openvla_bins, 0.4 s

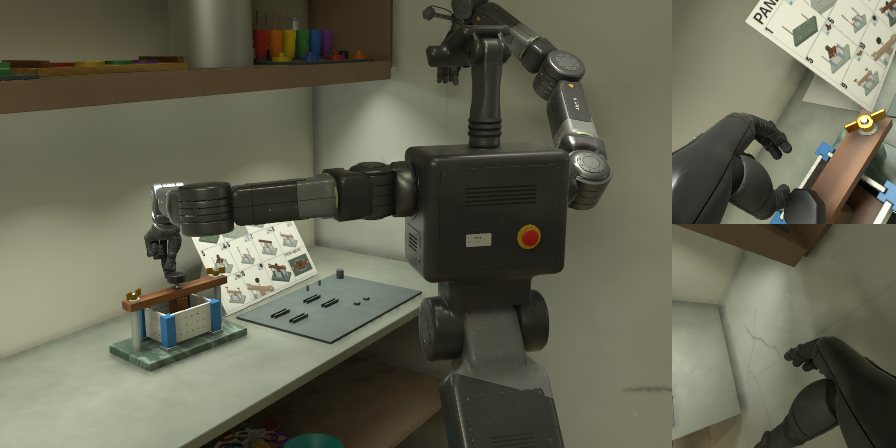R 302 -387 2019, 1 97 24, -18 -23 96, 96, tips 15 -12 123, 21 106 124, 4 106 125, -13 107 122, -28 104 102. L -387 110 1774, 0 97 24, 38 22 -90, 33, tips 2 -28 121, 23 -76 125, 6 -76 125, -10 -42 57, -22 -41 52. Base. Camera 1515, -1 -97 -24

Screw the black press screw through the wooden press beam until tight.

130 128 129 128 128 128 255 128 128 128 128 128 128 128 128 128 128 128 128 128 128 128 139 131 116 128 123 127 118 134 134 128 128 128 128 128 128 128 128 128 128 128 128 128 128 128 128
